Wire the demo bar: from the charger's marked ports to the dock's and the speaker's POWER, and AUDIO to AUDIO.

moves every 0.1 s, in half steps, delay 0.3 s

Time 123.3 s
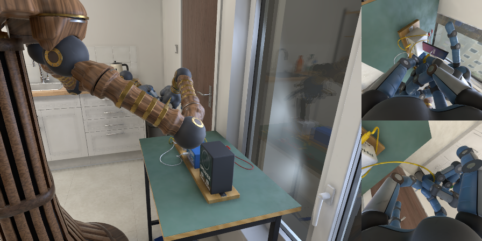C520 R481591562464575555464434566001t500490663i616500677m500511662r384500677e510570424 L476590560574559469556470577000t500467617i509500679m500506655r491500679e328569619

Rt500498500m500502500
Rt500498500m500503500
Rt500497500m500503500
Rt500492500i509500496m500506500r492500496
Rt500487499i516500491m500509500r484500491
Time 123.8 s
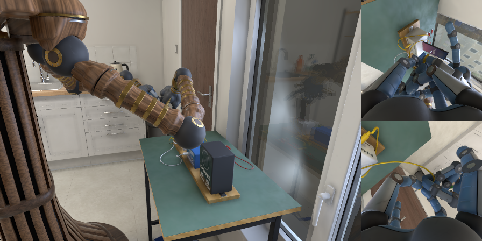C520 R481591562464575555464434566003t500489663i616500677m500512662r384500677e510570424 L476590559574559469556470577000t500467618i510500679m500505655r491500679e328569619

Rt500490499i517500490m500507500r483500490
Rt500497500i516500490m500504501r484500490
Ri511500492r488500492
Ri509500493r490500493
Ri508500494r493500494
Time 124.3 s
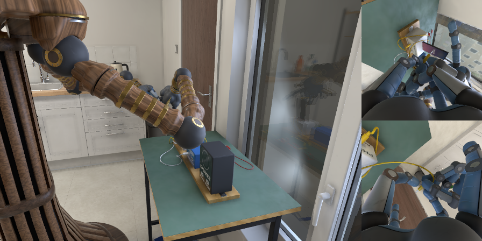C520 R481591562464575555464434566025t500477663i629500669m500521662r371500669e510570424 L476590559574559469556470577000t500467618i510501679m500505655r491501679e328569619

Ri505500497r496500496
Ri503500498
Rr495500496
Rr495500496
hold
